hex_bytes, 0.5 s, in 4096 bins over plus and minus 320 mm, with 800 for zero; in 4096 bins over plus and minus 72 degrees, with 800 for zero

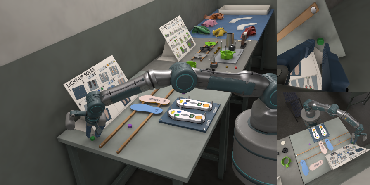R -318 761 1073, -32 88 34, -93 -23 -27, 27. Base. Camera 1594, -5 46 89, 99 10 0

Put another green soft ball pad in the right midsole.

8197F083F800800800B2C800800800
